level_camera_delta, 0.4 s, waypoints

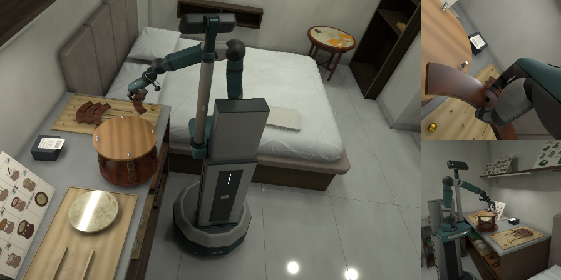R -272 967 1215, -2 99 13, -99 -1 -11, 20, tips 15 22 124, 14 71 125, 7 44 63. Base. Camera 2048, 8 71 70, 99 -11 0

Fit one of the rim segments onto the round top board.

R586489357499462499485t502529491i505470490m500500500
